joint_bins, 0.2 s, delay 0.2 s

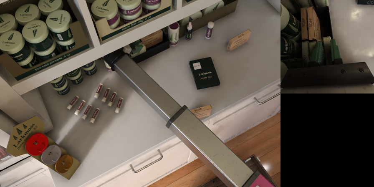R joints -17 100 304 278 -53 -109 -88, 998 171 1005, 0 -79 -62, -100 0 0, 19. Camera 291 435 2041, 43 -15 -89, -46 -88 -8

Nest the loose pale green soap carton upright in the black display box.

128 128 128 128 128 128 128 80
